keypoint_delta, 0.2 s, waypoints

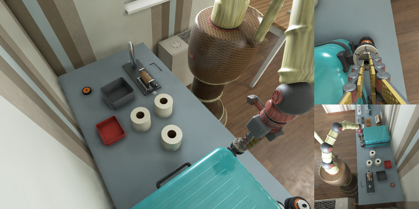R 313 610 243, 0 100 0, 93 0 36, 8. Base. Camera 828, -1 83 56, 100 2 0

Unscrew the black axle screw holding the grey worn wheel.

R502500504523500492479499510 B500500500
